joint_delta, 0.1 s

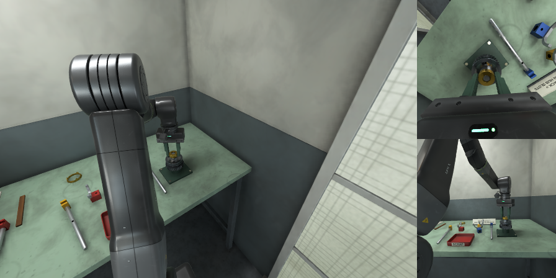R joints 21 34 78 0 68 -170, 523 -244 967, 0 0 -100, 52 86 0, 37. Torso joints 409. Base. Camera -92 -48 1470, 70 -44 -56, -53 -85 0

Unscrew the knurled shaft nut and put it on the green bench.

R500499497500505500515 B500500500
